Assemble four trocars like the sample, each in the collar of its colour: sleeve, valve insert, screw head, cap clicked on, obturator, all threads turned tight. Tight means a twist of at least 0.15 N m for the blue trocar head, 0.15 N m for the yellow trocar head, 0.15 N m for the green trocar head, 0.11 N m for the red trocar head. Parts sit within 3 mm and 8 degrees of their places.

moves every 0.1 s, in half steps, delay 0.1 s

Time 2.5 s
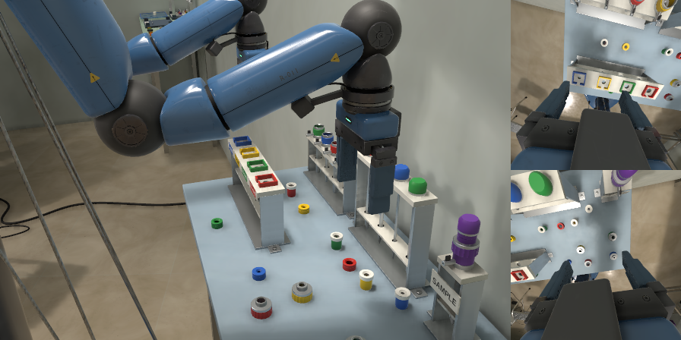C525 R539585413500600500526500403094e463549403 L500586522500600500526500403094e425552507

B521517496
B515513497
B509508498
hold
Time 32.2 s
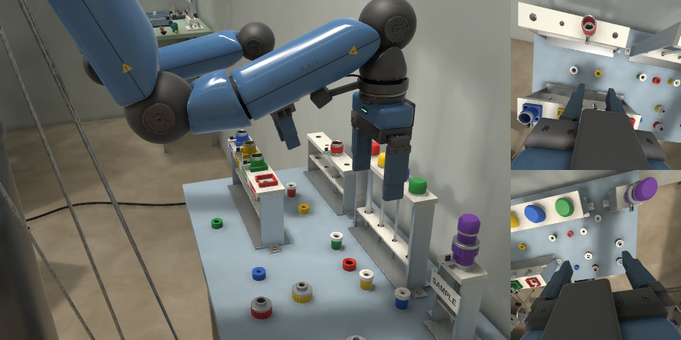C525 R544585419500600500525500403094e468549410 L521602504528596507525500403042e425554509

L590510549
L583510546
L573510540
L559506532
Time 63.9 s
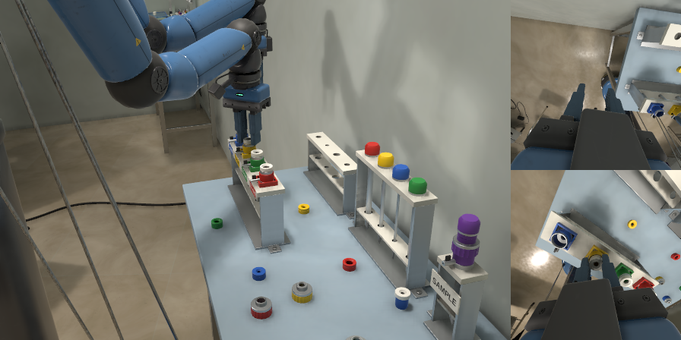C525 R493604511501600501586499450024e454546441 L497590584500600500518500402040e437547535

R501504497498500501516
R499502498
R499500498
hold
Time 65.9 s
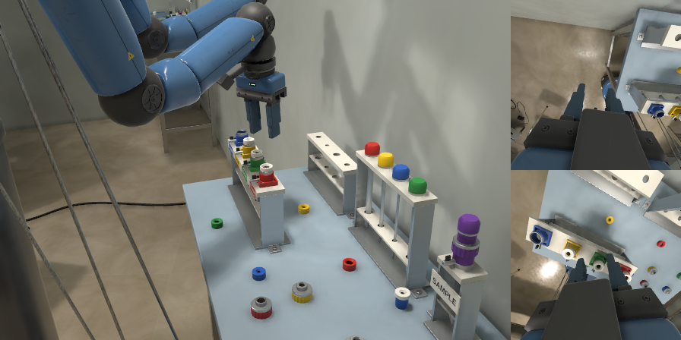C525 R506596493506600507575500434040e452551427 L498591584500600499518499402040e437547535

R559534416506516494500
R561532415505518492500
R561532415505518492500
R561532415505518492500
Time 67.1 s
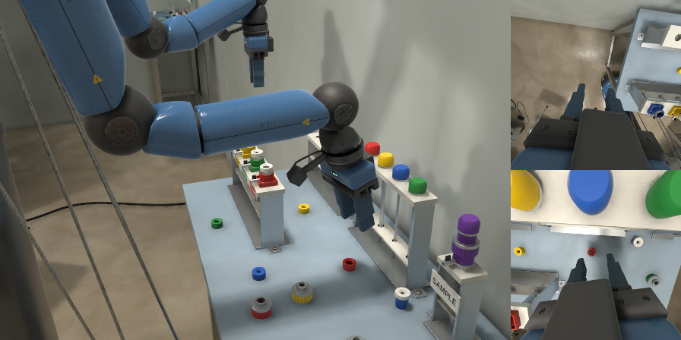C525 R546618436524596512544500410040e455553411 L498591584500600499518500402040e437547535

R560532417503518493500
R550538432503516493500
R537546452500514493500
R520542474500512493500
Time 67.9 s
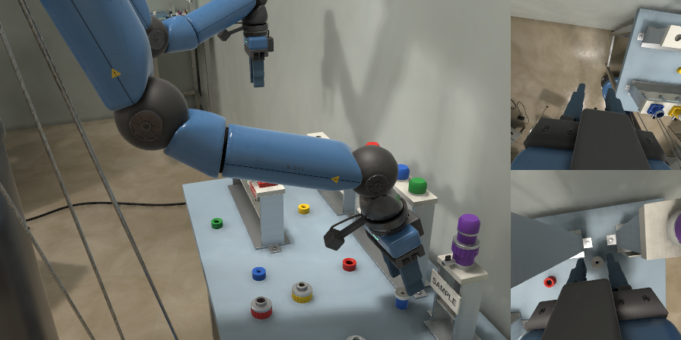C525 R559632418533594510529500404040e465550408 L498591584500600499518500402040e437547535

hold
hold
R500512500
R500524500
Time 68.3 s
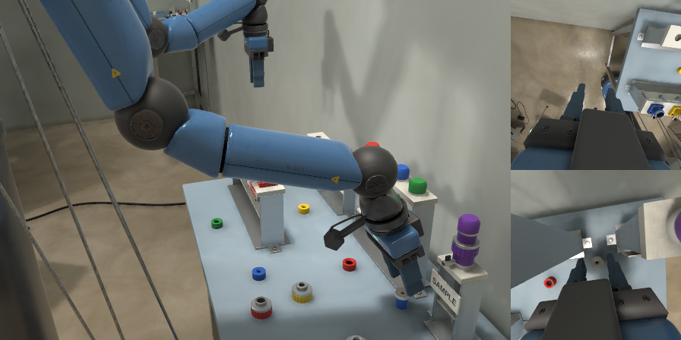C525 R559633418533594510529501404040e465550408 L498591584500600499518500402040e437547535

R498524501
R498520501499498498460
R500512500
R500506500500500500500
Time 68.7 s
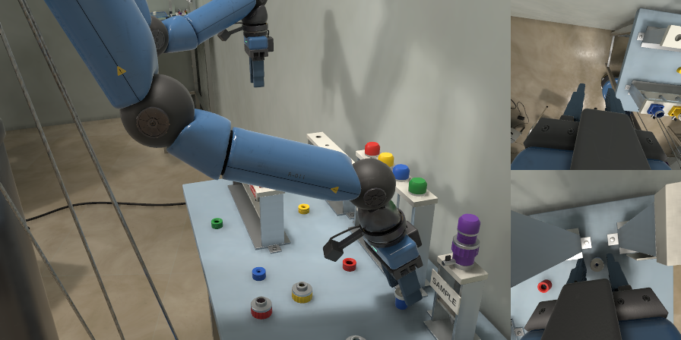C525 R559638418533594510529500404035e467549408 L498591584500600499518500402040e437547535

hold
hold
hold
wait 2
R498482504500498500500
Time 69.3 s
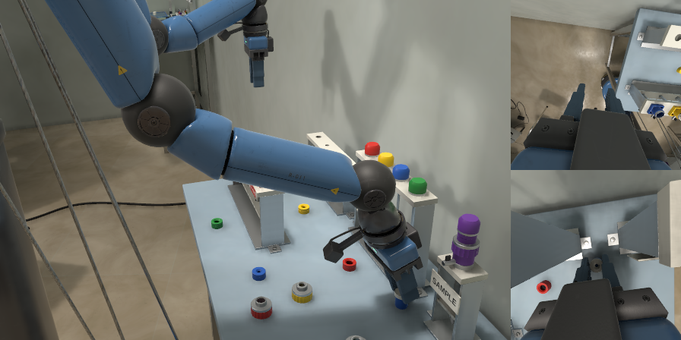C525 R559638418533594510529500404024e467549408 L498591584500600499518500402040e437547535

R493464511500494500500
R481460530500490500500
R466464553500488500500
R456464571500486500500
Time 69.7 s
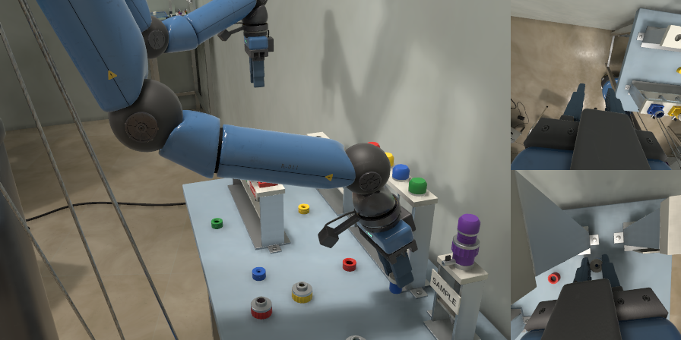C525 R555630425533594512535500406024e460552409 L498591584500600500518500402040e437547535

R451462581500484500500
R447460586500484500500
R447460586501482502500
R448462585501482502500
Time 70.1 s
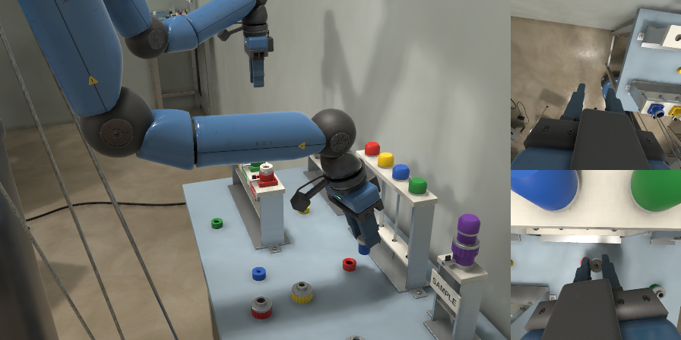C525 R544621443531594515547499412024e450554411 L498591584500600499518500402040e437547535

R447462586501484502500
R448460587502484499500
R447460586502482499500
R447460586501482502500
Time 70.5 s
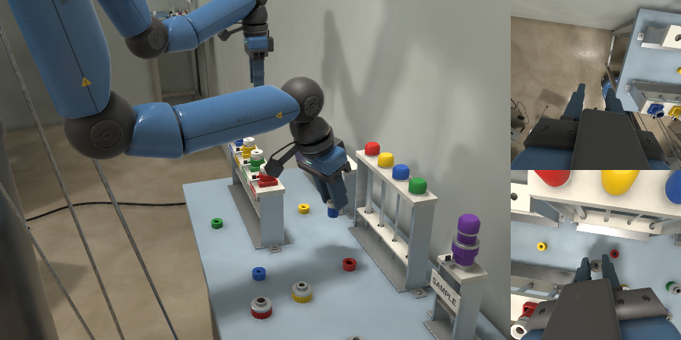C525 R532613462529594519558499418024e445555412 L498591584500600500518500402040e437547535

R447460586501482502500
R449460586501484502500
R449462586501484502500
R449460586500482500500
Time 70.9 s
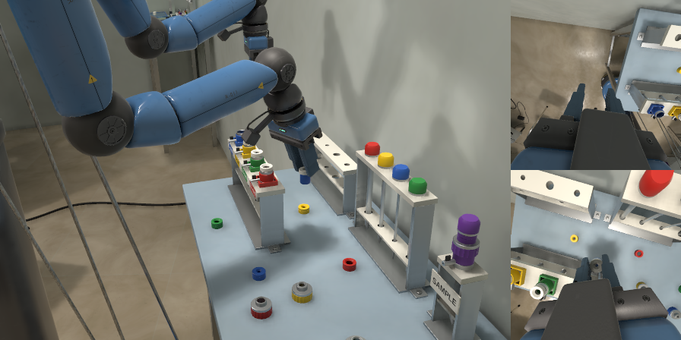C525 R520604481525594523567500426024e445555415 L498591584500600500518500402040e437547535

R447458586500482500500
R446460584501484502500
R447460586503484501500
R447460586500482500500
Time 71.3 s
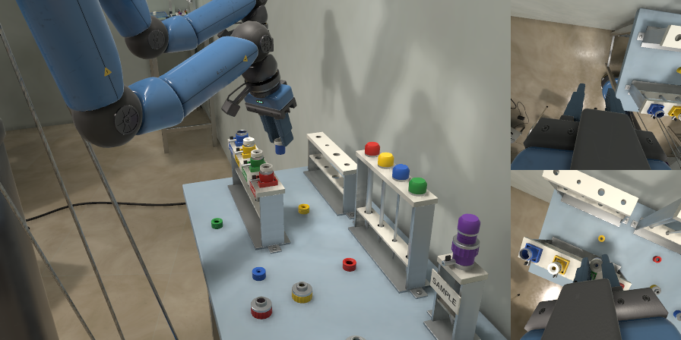C525 R508595500522594526576500435024e446553422 L498591584500600500518500402040e437547535

R447460586500482500500
R447460586501484502500
R447464583501484502500
R452476575500482500500
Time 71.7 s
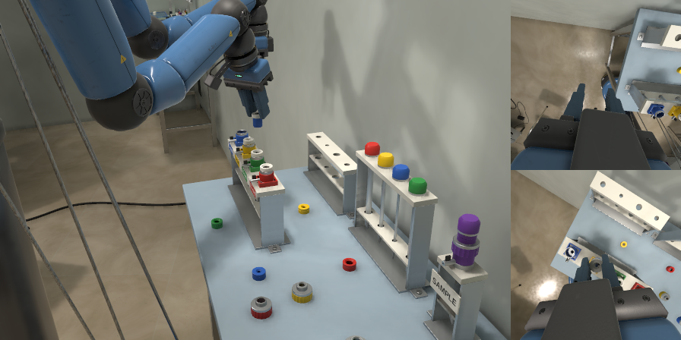C525 R496587518519594528584500446024e448550433 L498591584500600500518500402040e437547535

R459492564500482500500
R471518545501484502500
R481538527503486501500
R491538512502490499500
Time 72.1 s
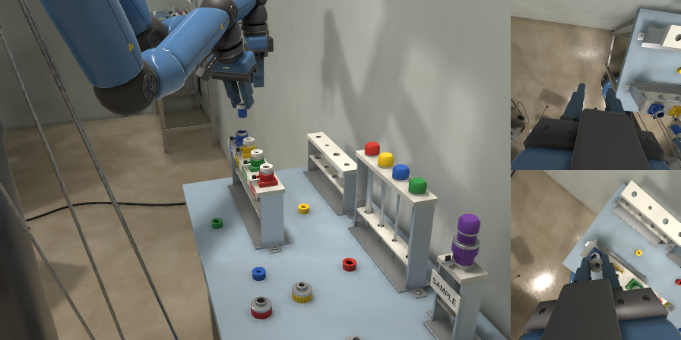C525 R489590529515594531590500456024e449548439 L498591585500600499518500402040e437547535

R498528504500494500500
R500514500
hold
hold
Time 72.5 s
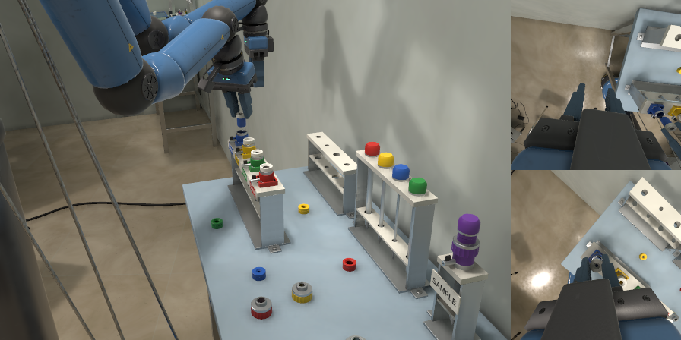C525 R489594530514594531591500459024e449548439 L498591584500600499518500402040e437547535

hold
hold
R499510498502500499500
R499522498
R499526498
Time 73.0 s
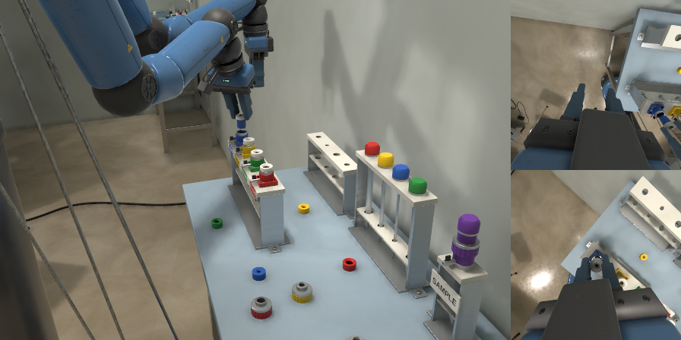C525 R489596530515594532591500459024e448549438 L498591584500600499518500402040e437547535

R499526498
R500530500
R499536498
R499544498
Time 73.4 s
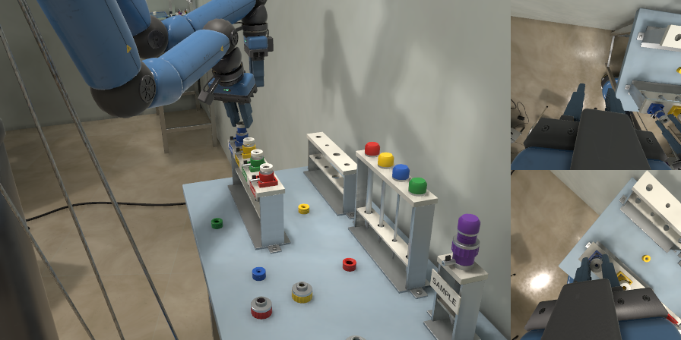C525 R489600530515593533591500459024e448549438 L498590584500600500518500402040e437547535

R498552497
R498544497
hold
hold
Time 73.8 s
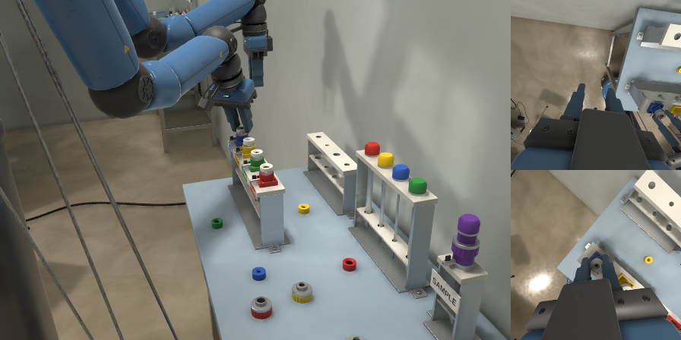C525 R489603530516593534591499459024e448549438 L498590584500600500518500402040e437547535

R500518496
R500504496497500502516
R498500497
hold
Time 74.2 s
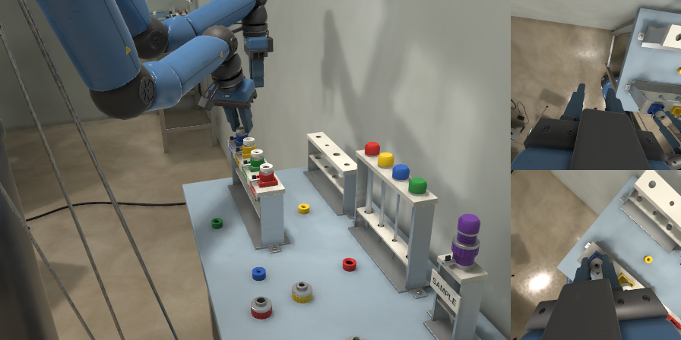C525 R489603530515593532591499459024e448549437 L498591585500600499518499402040e437547535

hold
hold
hold
hold
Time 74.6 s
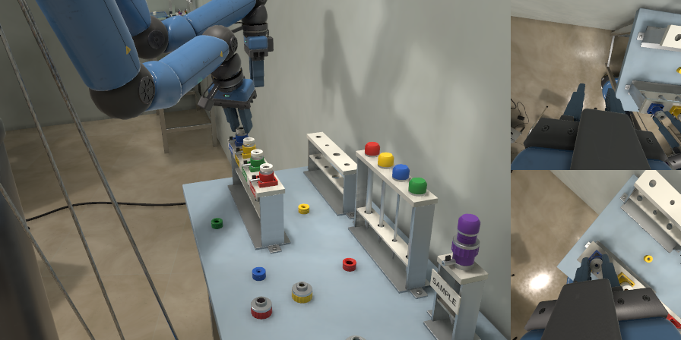C525 R489603529515593532591500459024e448549437 L498591584500600500518500402040e437547535

hold
hold
hold
R500496500
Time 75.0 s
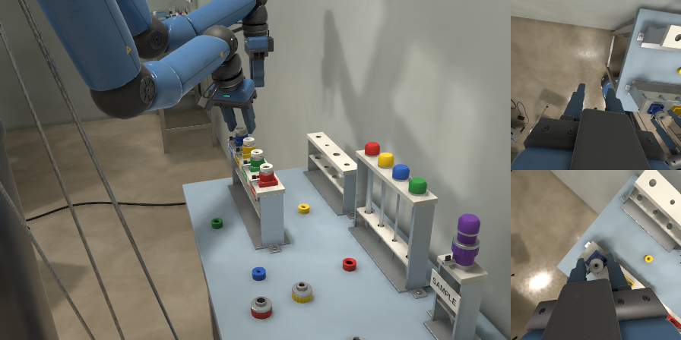C525 R489603529515594532591500459040e448549437 L498591584500600499518500402040e437547535

R501480497498500501500
R501462495498498501511
R501458478497498502500
R502466457495496503500
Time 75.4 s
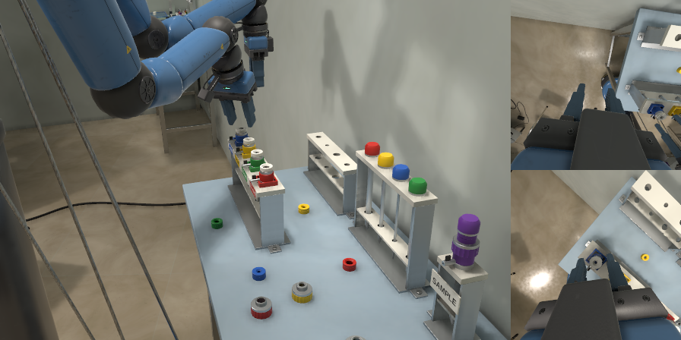C525 R489596527514594531591500460040e448549437 L498591585500600499518499402040e437547535

R505482431494496501500
R508498412494496501500
R509508399495496503500
R509510394493496504500
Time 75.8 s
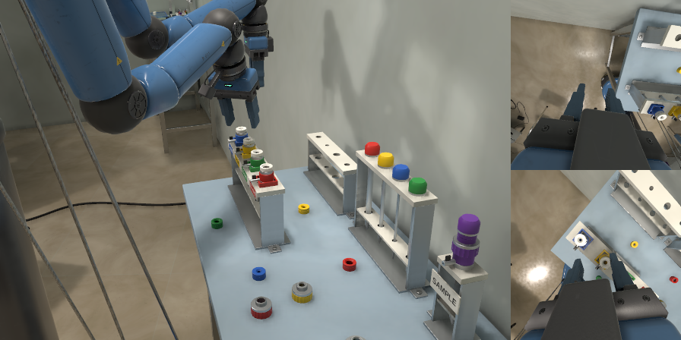C525 R491595509511596527593500463051e445553425 L498591584500600499518499402040e437547535

R508510393492496502500
R509508394492496502500
R507508395492496502500
R509508394492496502500
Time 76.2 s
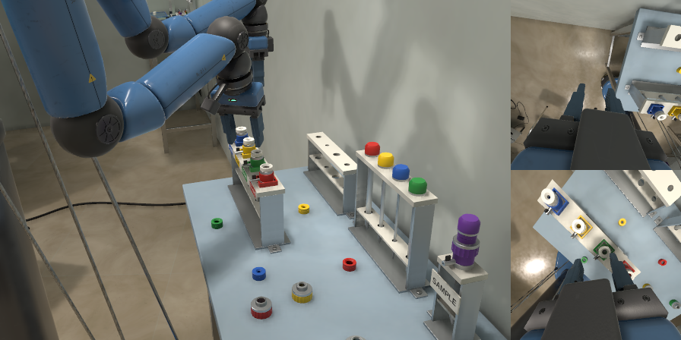C525 R492596486508597523594500466051e438555411 L498591584500600499518499402040e437547535

R508510393492496502500
R508510393492496502500
R509510394492496502500
R511508393491496501500
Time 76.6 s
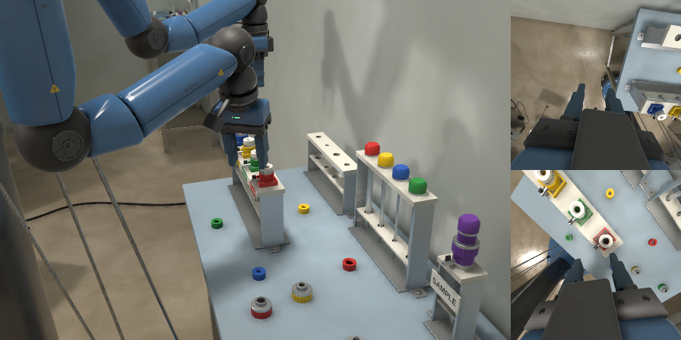C525 R494598462505598518595501469051e430555403 L498591584500600499518500402040e437547535

R510510392491496501500
R511514393492496502500
R510522396492496502500
R509534399489496502500
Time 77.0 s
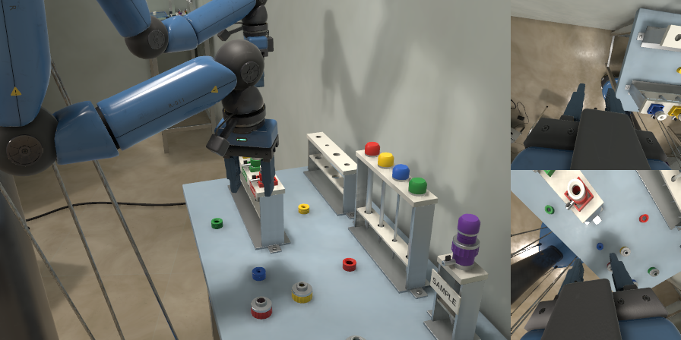C525 R496601439503599513596501472051e421555401 L498591584500600499518499402040e437547535

R509550406489496502500
R508566416489494502500
R506582433489494502500
R505592450489494502500
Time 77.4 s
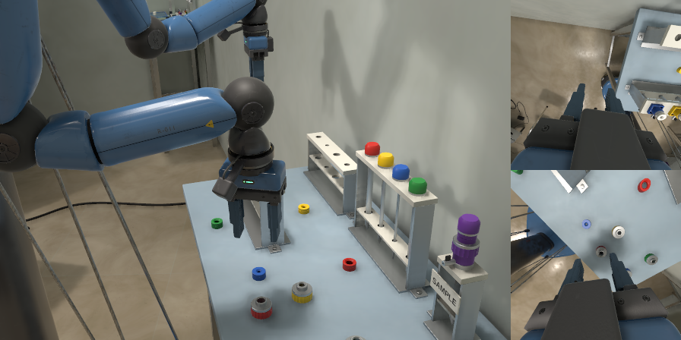C525 R498615421501600507597501476051e418554404 L498591584500600499518500402040e437547535

R505588469491496501500
R503578482491496501500
R502558492
R499536498497498499500
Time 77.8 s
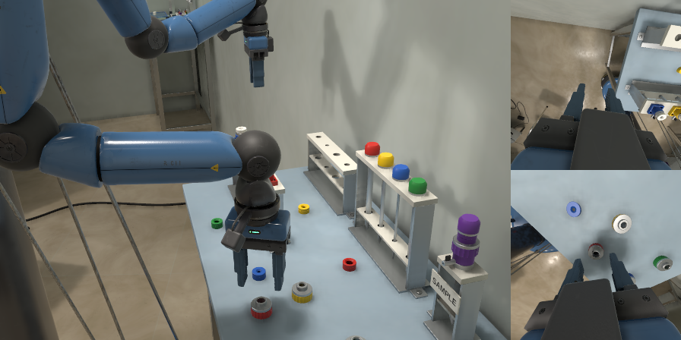C525 R498632416499600501598501479051e422555404 L498591584500600499518500402040e437547535

R500516500
hold
hold
hold
hold
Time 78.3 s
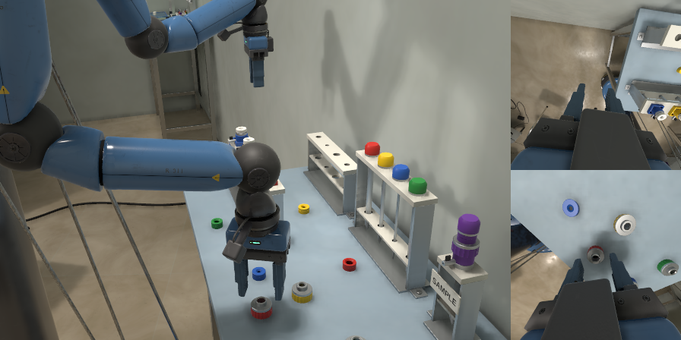C525 R498634416500600501598500479051e422555404 L498591584500600499518500402040e437547535

R500520500
R500538500
R500542500497500499500
R498536501497500499460
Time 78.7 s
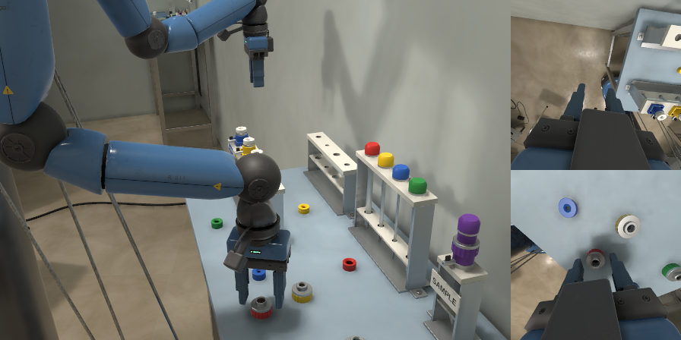C525 R498641416500600500598500479051e424555405 L498591584500600499518500402040e437547535

R498522501500500500460
R500508500500502500460
hold
R500498500500500500500
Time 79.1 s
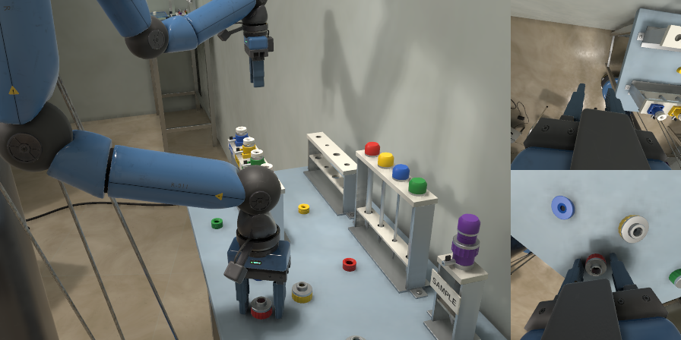C525 R498644416500600500598500479041e425555405 L498591584500600499518500402040e437547535

R500498500500500500460
hold
hold
R500480500500488500500
R501460502500474500500
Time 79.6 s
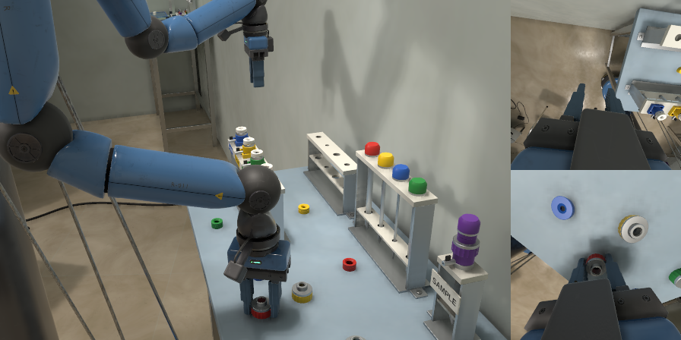C525 R498643416500600500598500480035e424555405 L498591584500600499518500402040e437547535

R499440505500456500500
R499424510500440500500
R500420519500432500500
R503422528501428502500
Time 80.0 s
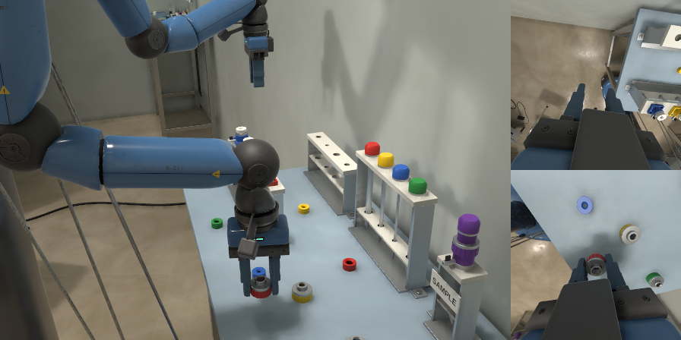C525 R498629418501600500599499517035e421555404 L498591584500600499518500402040e437547535

R504428537501428502500
R503434545500428500500
R504440554500426500500
R504446561501428502500
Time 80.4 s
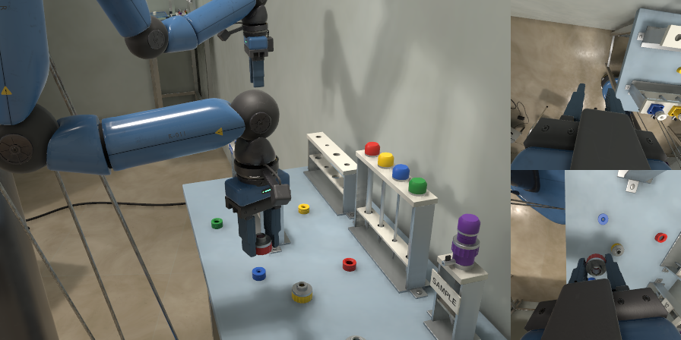C525 R499613427501600500575500566035e423555402 L498591584500600499518500402040e437547535

R506452569501428502500
R506458576500428500500
R507466585500428500500
R508470591500428500500
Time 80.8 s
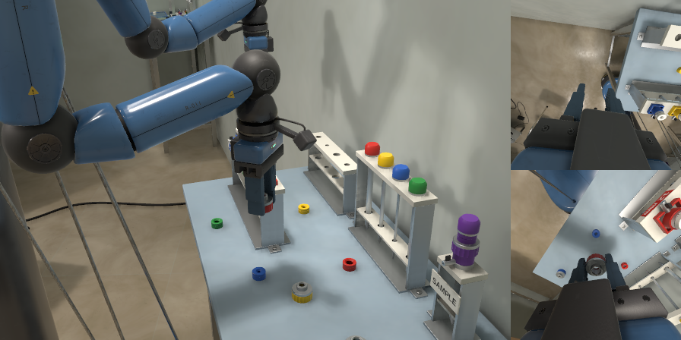C525 R500603442500600499528500596035e432556405 L498591584500600500518500402040e437547535

R508472595501428502500
R508474595501430502500
R505476586500436500500
R505478574502444499500
